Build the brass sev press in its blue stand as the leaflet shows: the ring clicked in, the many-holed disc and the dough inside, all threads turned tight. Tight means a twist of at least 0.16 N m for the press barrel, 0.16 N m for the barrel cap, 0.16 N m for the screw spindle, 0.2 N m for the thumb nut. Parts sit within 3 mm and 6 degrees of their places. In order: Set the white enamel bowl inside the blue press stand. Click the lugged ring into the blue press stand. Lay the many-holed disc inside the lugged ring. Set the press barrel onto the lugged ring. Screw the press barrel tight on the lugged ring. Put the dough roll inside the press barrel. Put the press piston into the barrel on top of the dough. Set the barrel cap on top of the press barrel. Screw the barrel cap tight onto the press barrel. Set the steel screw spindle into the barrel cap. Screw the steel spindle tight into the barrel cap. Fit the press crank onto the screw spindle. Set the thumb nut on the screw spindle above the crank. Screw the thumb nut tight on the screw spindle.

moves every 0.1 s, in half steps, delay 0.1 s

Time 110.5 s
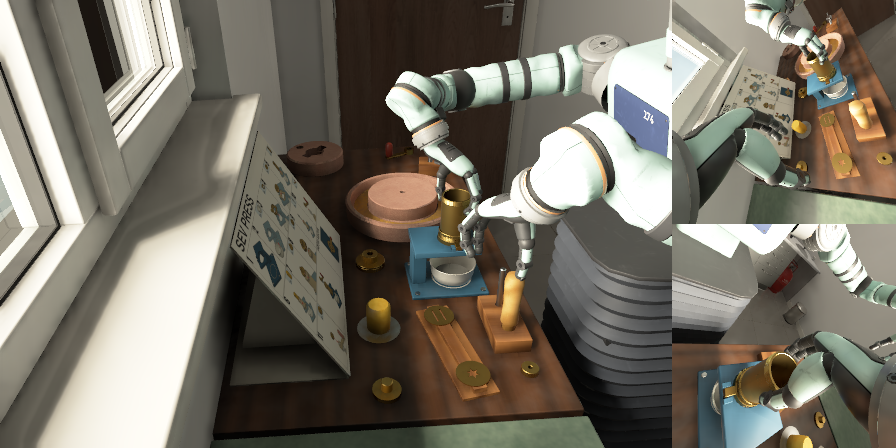C531 R548624469500600500567500426051t513508605i518571605m503570606e562597548 L546605397500600500560500420058t513496605i518426606m504425605e620587350

R503496503501552502500t502529494i499481497m500490498
R503498503501576502500t503532492i499480496m500488497
R503498500500594500500t502528494i499480497m500488498
R503496500500600500500t501522496i500485498m500490498e508490549
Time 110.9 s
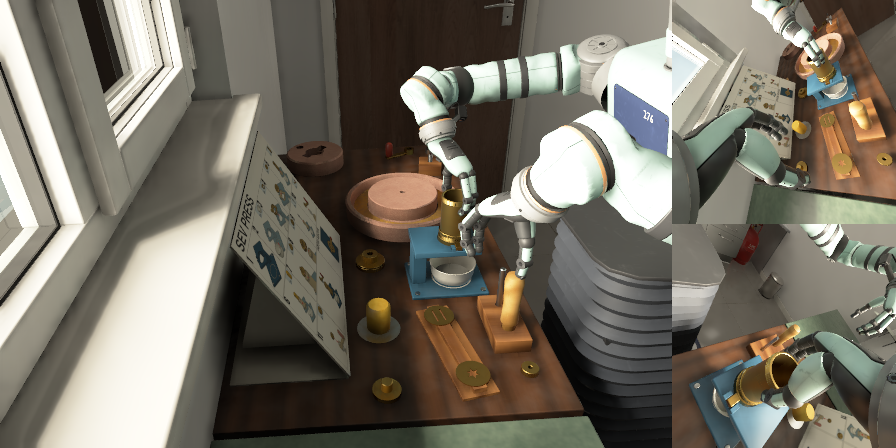C531 R548624469500600501529501404046t513511604i517569605m503569605e563598555 L546605397500600500560500420058t513496605i518426606m504425605e620587350

R501496502500600500500t501516498i500489499m500493499
R501498502498600501500t501512498i500492499m500494499
R503498500498600501500t501509499i499494500m500495500e497460497
R503496500500600500500t500507500i499496500m500496500
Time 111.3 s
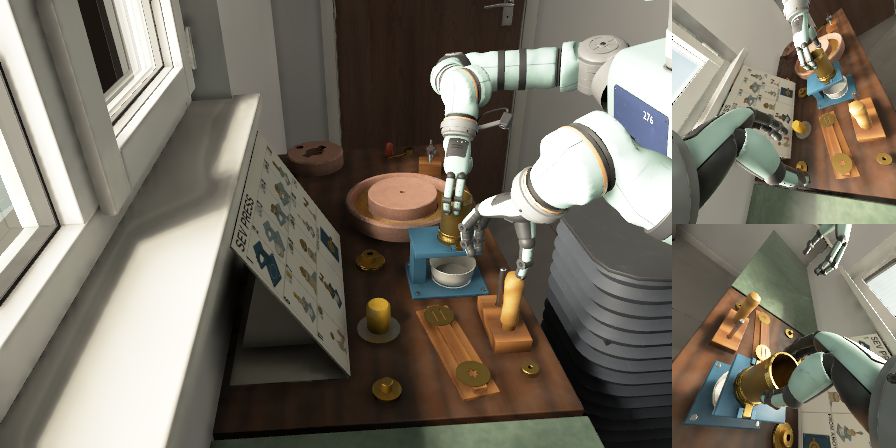C531 R548624469500600501455501411047t513510604i518569605m503569605e564592562 L546605397500600500560500420058t513496605i518426606m504425605e620588350

R503496500500602500500t500506500m500497500
R501498502500602500500t501506500i500496500
R501498502501600502500t501509499i500494500m500495499
R501496502501594502500t501513499i500492500m500494499
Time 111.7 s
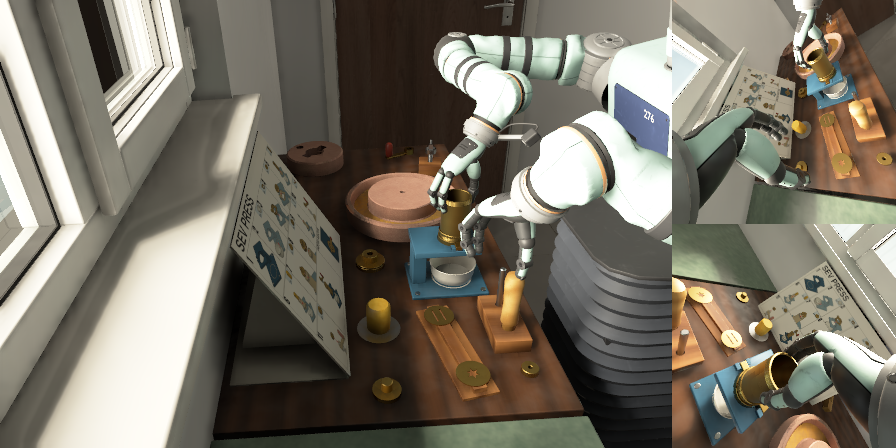C531 R548624468501600500406501467048t513509605i518569605m503569606e562580554 L546605397500600500560500420058t513496605i518426606m504425605e620587350

R501496502501584502500t501510499i500494499m500496499
R503496503501552502500t500503500i500498500m500499500
R503496503503520500500t500499500i500501500m500501500
R503496503502504499500t500498500i500502500m500502500
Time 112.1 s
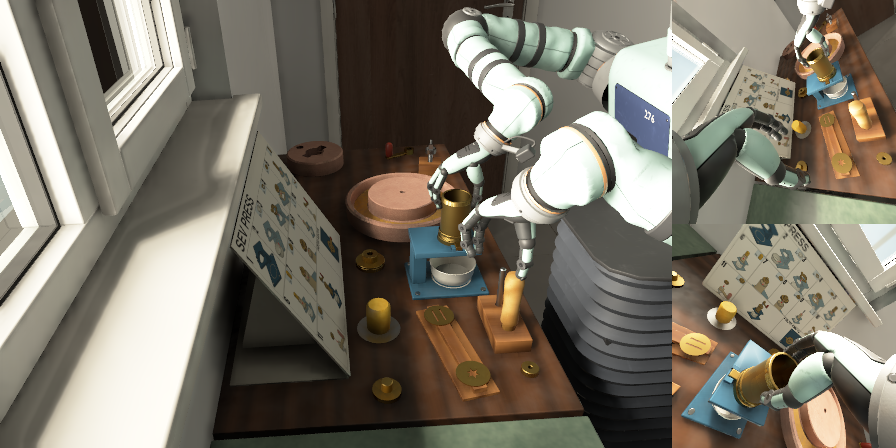C531 R548624468500600500401500516048t512509605i518569605m503569606e563565539 L546605397500600500560500420058t513496605i518426606m504425605e620587350

Rt500498500i500502500m500502500
Rt500498500i500503500m500503500
Rt500497500i500503500m500503500
Rt500498500m500503500
hold
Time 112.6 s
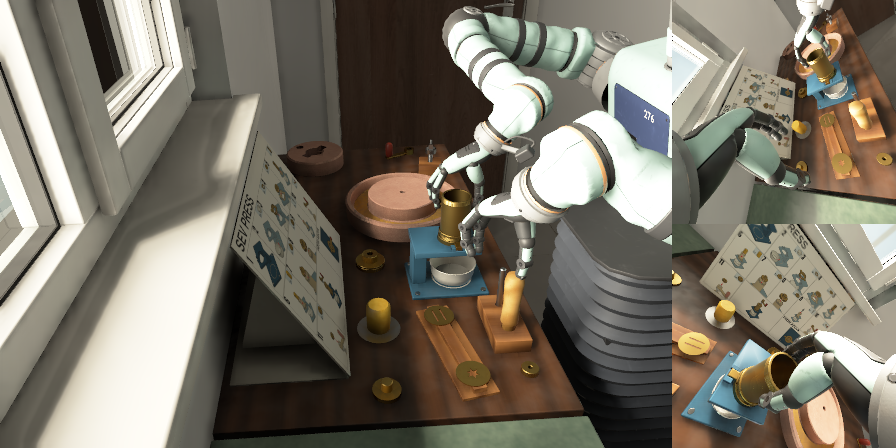C531 R548624469500600500401500516056t512505605i518573605m503573606e563564538 L546605397500600500560500420058t513496605i518426606m504425605e620587350

hold
hold
Rm501500500
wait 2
R501498502500474500500
R504498502500444500500e486562554
R504498505500422500500
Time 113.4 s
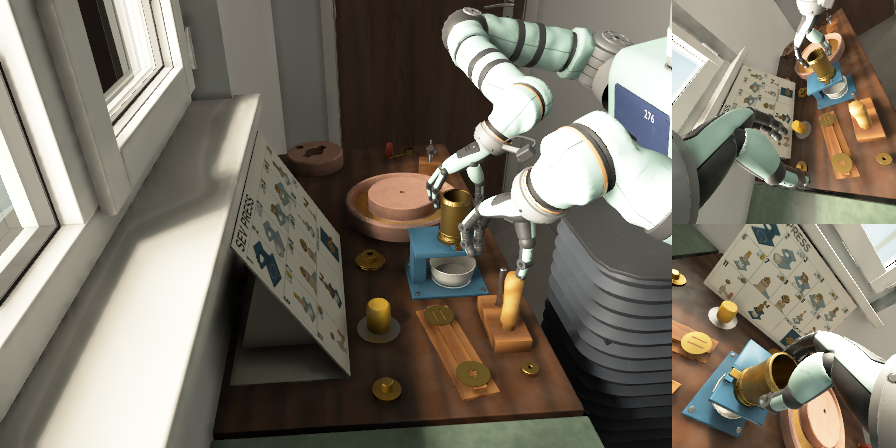C531 R548624468501600500400501509057t512505605i518573605m504574606e563566540 L546605397500600500560500420058t513496605i518426606m504425605e620587350

R501498504497408500500
R501498504497400500500
R503498503498400501500
R503498503498400501500
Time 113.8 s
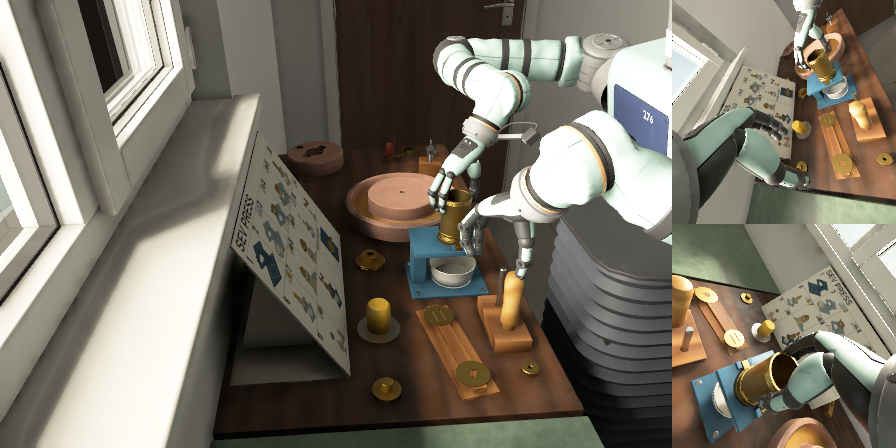C531 R548624469501600501416501446057t512505605i518574605m504574606e562584556 L546605397500600500560500420058t513496605i518426606m504425605e620588350

R501498502499400498500
R500496503499400498500e507548505
R500496503497400500500
R501498502499400498500
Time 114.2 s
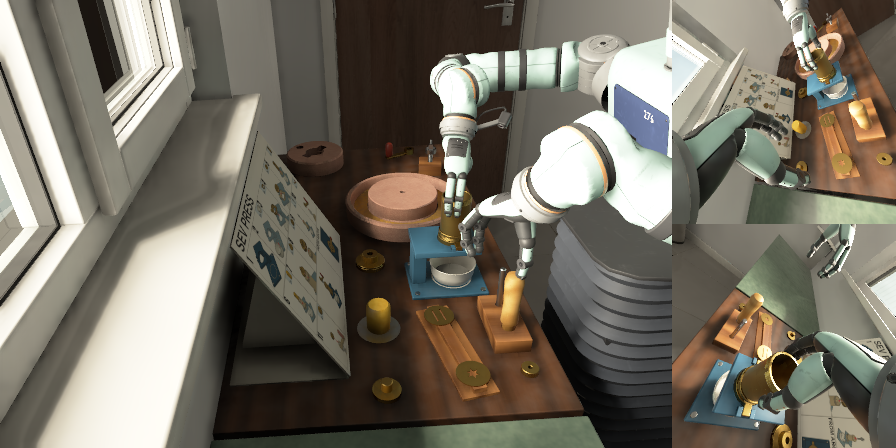C531 R548624469500600501476501403057t512505605i518574605m504574606e564594562 L546605397500600500560500420058t513496605i518426606m504425605e620588350

R503498503499400498500t500502500i500498500m500497500
R501498502499404498500t500505500i500495500m500495500
R501496502498414501500m500495500
R503496500498448501500t500504500i500496500m500496500
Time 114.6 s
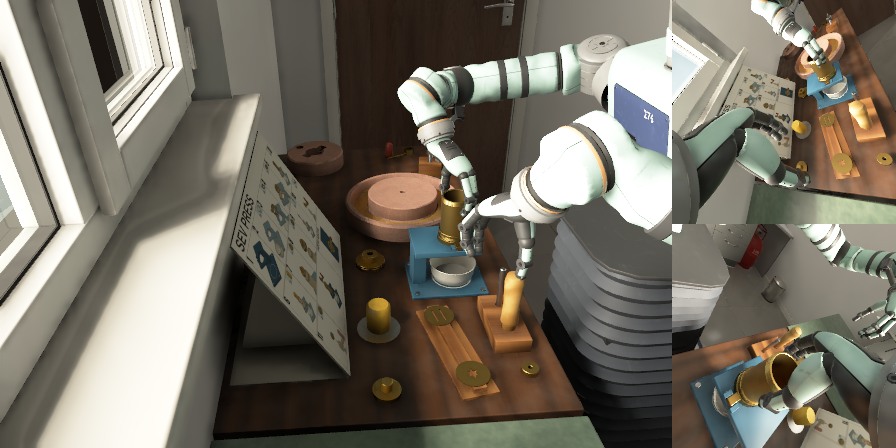C531 R548624469501600500549500413053t512506605i518572605m504572606e563598553 L546605397500600500560500420058t513496605i518426606m504425605e620587350

R503498503500486500500t501506500i500496500
R504498505501524502500t501520498i499488499m500494499
R503498503501554502500t502532493i499480497m500490498
R503496503501578502500t503529494i499482497m500491498
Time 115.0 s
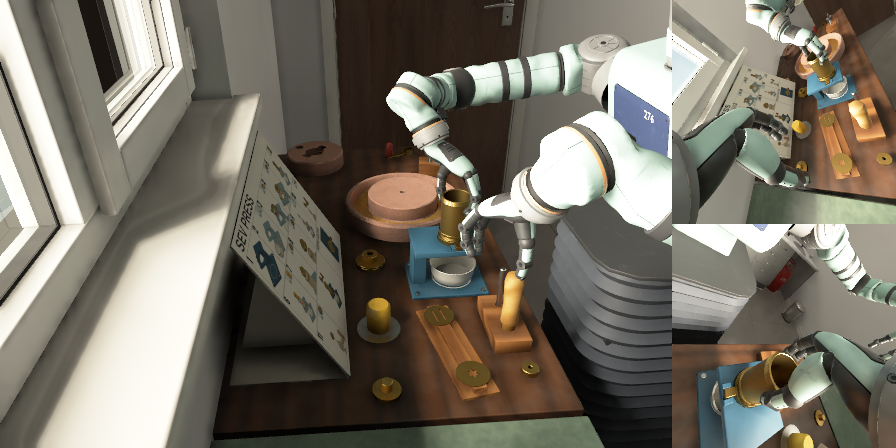C531 R548624469500600500561500421048t512509605i518569605m504569606e562597549 L546605397500600500560500420058t513496605i518426606m504425605e620587350

R503498503500594500500t503526494m500490498e510502555
R503498500500600500500t503520496i499486498m500492498
R503498500500600500500t503514498i500489499m500494499
R503496500500600500500t502511499i500492499m500495499e500466516
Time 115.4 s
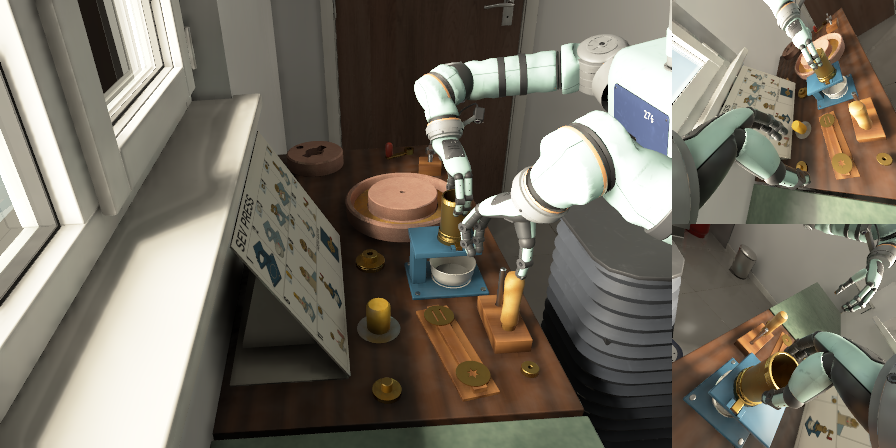C531 R548624469500600501500501400046t512510605i518569605m503569605e564596560 L546605397500600500560500420058t513496605i518426606m504425605e620588350

R504496502498602501500t502508500i500494500m500497500
R504498502498602501500t501506500i499496500
R503496500500602500500t502505500m500498500
R503496500500602500500t501507499i500494499m500497499
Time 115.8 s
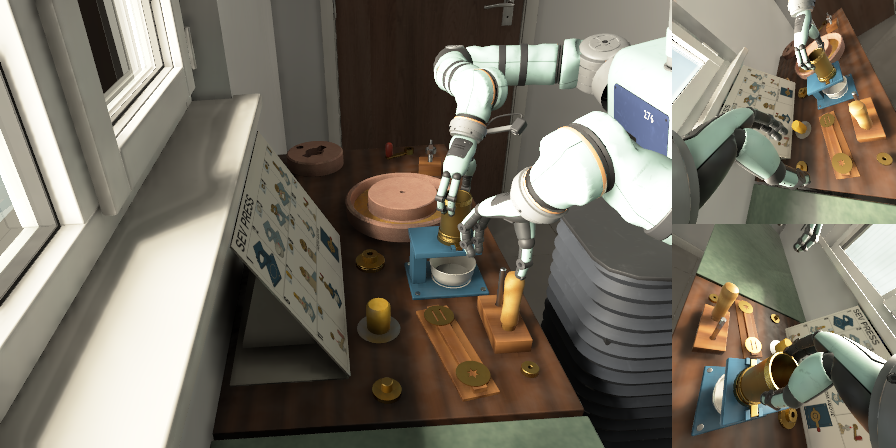C531 R548624469501600500432501427048t512509605i518569606m503569605e563587560 L546605397500600500560500420058t513496605i518426606m504425605e620587350

R503498500501600502500t502511499i500492499m501495499
R503496500501596502500t502515498i500490499m501494499
R503496500501586502500t501511499i500493499m500496499
R501496502500552503500t501503500i500498500m500499500
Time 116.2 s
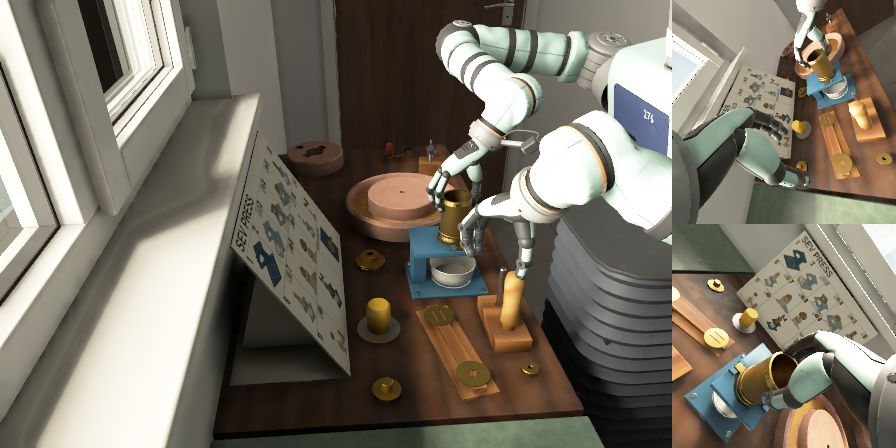C531 R548624469501600500400501493047t512509604i518569605m504569605e562570544 L546605397500600500560500420058t513496605i518426606m504425605e620587350

R501496502500520503500t500499500i500501500m500501500
Rt501498500i500502500m500501500
Rt501498500i500502500m500502500
Rt501498500i500503500m500503500
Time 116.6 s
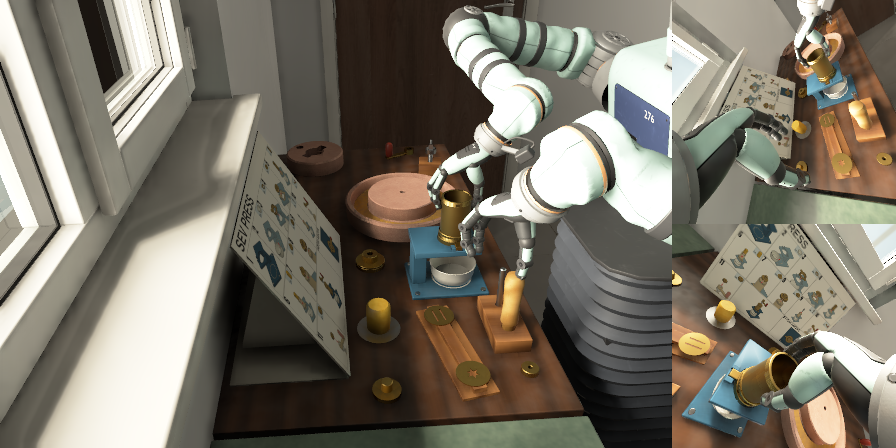C531 R548624469500600500401500517050t511508604i518570605m503570605e563564538 L546605397500600500560500420058t513496605i518426606m504425605e620587350

Rt501497500m500503500
hold
R503496503
Rm500501500
R503496503500496500500
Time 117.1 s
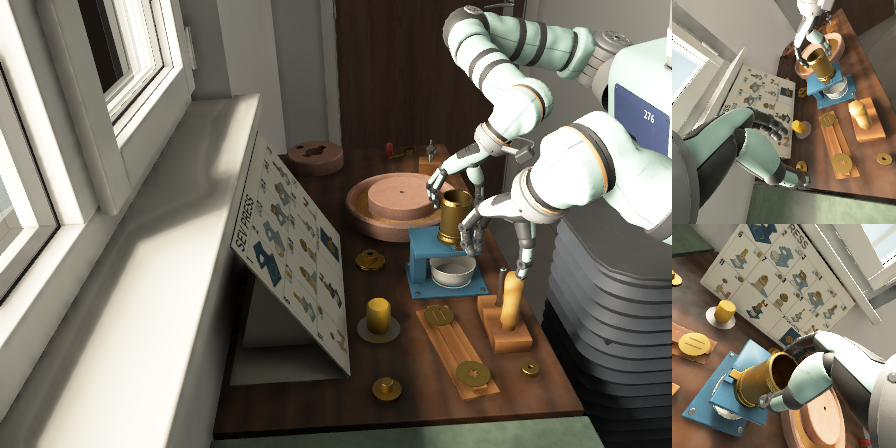C531 R548624468500600500401500516056t512504604i518573605m503573605e563564538 L546605397500600500560500420058t513496605i518426606m504425605e620587350

R503498503500474500500t501500500
R501498502500448500500e487558552
R503498503500424500500
R504498505499406498500
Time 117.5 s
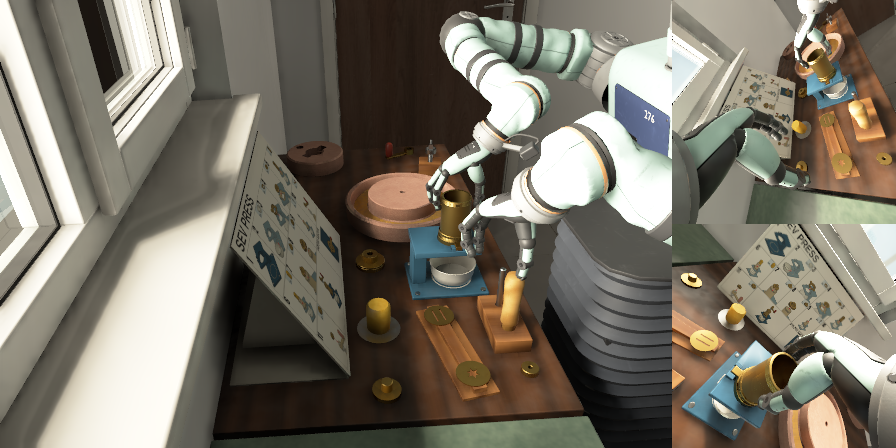C531 R548624468500600500400500496057t513504604i518573605m503574605e562569543 L546605397500600500560500420058t513496605i518426606m504425605e620588350

R503496503499400498500
R503498503498400501500
R503498503497400500500
R501498502497398500500
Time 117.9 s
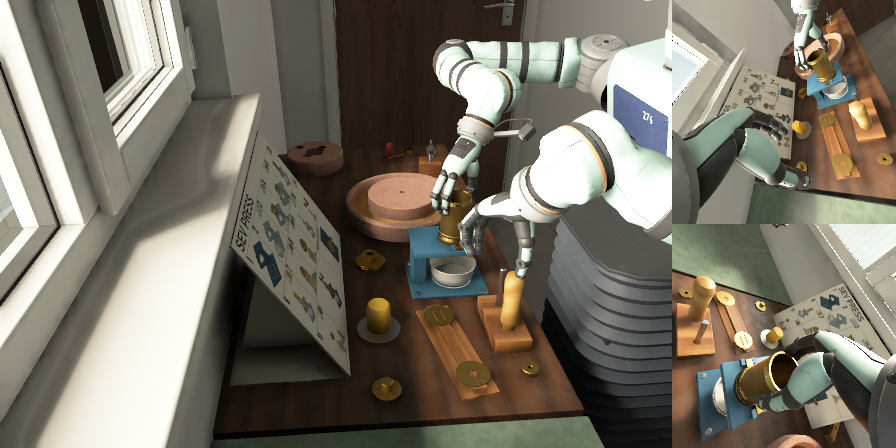C531 R548624469501600501428501431057t513504604i518573605m503574605e563586559 L546605397500600500560500420058t513496605i518426606m504425605e620588350

R501496502497398500500
R501496502499400498500e501542483
R501496502499400498500
R501498502499400498500t500503500i500496500m500497500
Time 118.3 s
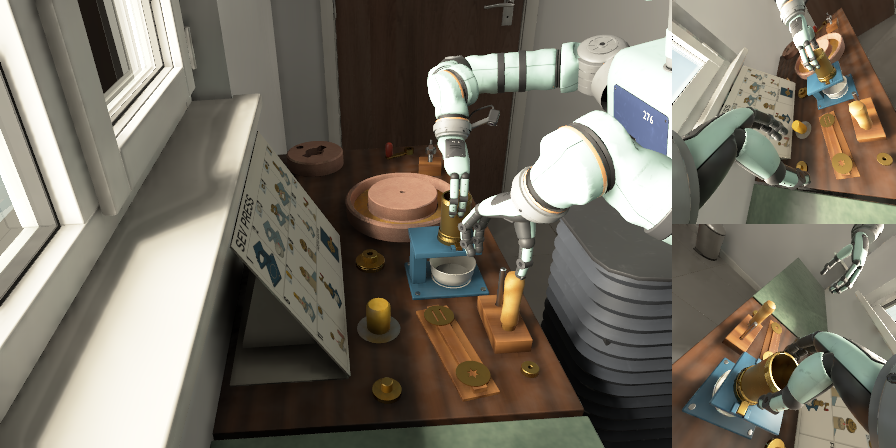C531 R548624469500600501496501400057t513504604i518573605m503574605e564595561 L546605397500600500560500420058t513496605i518426606m504425605e620588350

R501498502499406498500t500506500i500495500m500495500
R501496502499416498500m500495500
R503496503498448501500m500499500
R504496502500486503500t500513499i499491499m500497499
